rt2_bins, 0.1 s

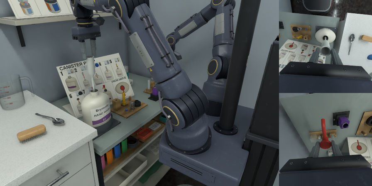R 482 -372 164, 32 -3 -95, 7 100 0, 36. L 535 156 376, 0 0 -100, 5 100 0, 37. Base. Camera -151 708 599, 54 -72 -43, -80 -60 -2

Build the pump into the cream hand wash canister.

0 128 128 128 128 128 128 254 128 128 114 128 128 128 180 128 128 128
